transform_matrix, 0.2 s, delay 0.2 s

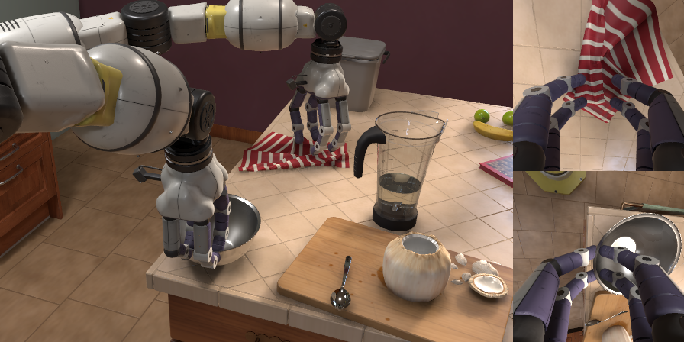R 642 26 77, 5 20 -98, 26 94 21, 0, tips 30 -10 231, 29 14 232, -29 15 233, -29 -8 231. L 929 591 51, -4 -3 -100, -47 88 -1, 55, tips 29 40 235, 29 -40 235, -29 -40 235, -29 40 234. Camera 722 -990 816, 2 88 -48, 100 -1 2
right matrix: -0.965 0.257 0.054 0.642 0.263 0.944 0.200 0.026 0.000 0.207 -0.978 0.077; gripper: 0.000; thumb: 0.030 -0.010 0.231; index: 0.029 0.014 0.232; middle: -0.029 0.015 0.233; ring: -0.029 -0.008 0.231
left matrix: -0.881 -0.472 -0.041 0.929 -0.471 0.882 -0.029 0.591 0.050 -0.006 -0.999 0.051; gripper: 0.055; thumb: 0.029 0.040 0.235; index: 0.029 -0.040 0.235; middle: -0.029 -0.040 0.235; ring: -0.029 0.040 0.234

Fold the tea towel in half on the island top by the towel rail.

right matrix: -0.965 0.257 0.055 0.642 0.263 0.944 0.201 0.026 0.000 0.209 -0.978 0.077; thumb: 0.029 0.009 0.221; index: 0.030 -0.022 0.211; middle: -0.028 -0.019 0.216; ring: -0.028 0.025 0.212
left matrix: -0.879 -0.475 -0.046 0.929 -0.474 0.880 -0.031 0.590 0.055 -0.006 -0.998 0.050; index: 0.029 -0.041 0.235
